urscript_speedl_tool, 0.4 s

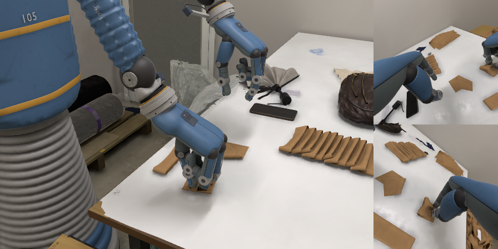R 34 579 780, 0 100 0, 94 0 -34, 0, tips 25 59 198, 30 87 201, 11 71 106, -19 66 95. L 159 457 1072, -6 99 -13, -87 1 50, 27, tips 26 -37 198, 28 -112 200, 10 -70 120, -18 -65 106. Camera 1411, 0 47 88, 100 0 0

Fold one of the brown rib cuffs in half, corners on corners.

speedl(in_tool([0.000, 0.000, 0.000, 0.00, 0.00, 0.00]), a=5) # right
rq_move(224) # right
set_thumb([0.000, -0.029, 0.002]) # right
set_index([-0.004, 0.033, 0.000]) # right
set_middle([0.000, -0.005, 0.023]) # right
set_ring([-0.001, -0.001, 0.017]) # right
speedl(in_tool([0.000, 0.000, 0.000, 0.00, 0.00, 0.00]), a=5) # left
rq_move(209) # left
set_thumb([0.000, 0.000, 0.000]) # left
set_index([0.000, 0.000, 0.000]) # left
set_middle([0.000, 0.000, 0.000]) # left
set_ring([0.000, 0.000, 0.000]) # left
